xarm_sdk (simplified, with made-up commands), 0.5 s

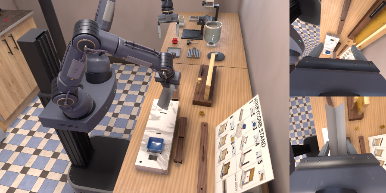R 506 -16 274, 5 47 -88, 99 -12 -1, 52. L 450 371 340, 11 -44 -89, 97 23 0, 93. Base. Camera 605 -882 981, -19 72 -66, 98 20 -6
right.set_servo_cartesian([506.0, -16.3, 274.0, -179.6, -28.2, 82.9])
right.set_gripper_position(400)
left.set_servo_cartesian([450.5, 370.9, 339.6, 179.9, 26.6, 103.5])
left.set_gripper_position(721)
base.move(0.0, 0.0, 0.0)

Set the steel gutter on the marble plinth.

right.set_servo_cartesian([505.7, -16.7, 274.7, -179.6, -28.1, 82.9])
right.set_gripper_position(370)
left.set_servo_cartesian([450.2, 370.6, 339.6, 179.9, 26.7, 103.5])
base.move(-38.6, -27.1, -1.9)
